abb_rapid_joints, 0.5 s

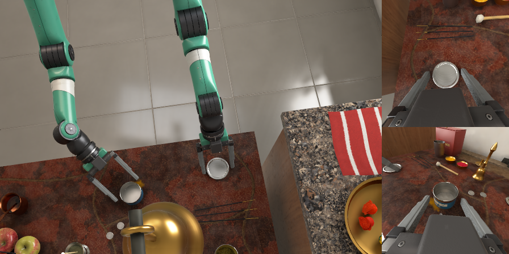R joints 8 29 56 50 -45 -63, 582 -152 776, 73 44 -52, 51 -86 -1, 80. L joints -5 49 34 0 -52 0, 604 145 764, 52 -5 -86, -9 -100 0, 80. Torso joints 209. Base. Camera 870 26 1954, -33 6 -94, 29 96 -4
T_ROB_R: MoveAbsJ [8.4,29.1,55.8,50.0,-45.1,-62.5], vmax, fine, tool0;
T_ROB_R: g_MoveTo 80.0;
T_ROB_L: MoveAbsJ [-5.1,49.2,34.0,0.0,-52.1,0.0], vmax, fine, tool0;
T_ROB_L: g_MoveTo 80.0;
Set_torso [209.1];
Set_base [0.0,0.0,0.0];

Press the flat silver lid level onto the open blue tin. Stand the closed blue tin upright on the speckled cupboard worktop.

T_ROB_R: MoveAbsJ [5.5,38.8,34.3,56.6,-36.1,-72.1], vmax, fine, tool0;
T_ROB_L: MoveAbsJ [-5.1,50.6,29.1,0.0,-48.5,0.0], vmax, fine, tool0;
Set_base [0.0,0.1,0.0];
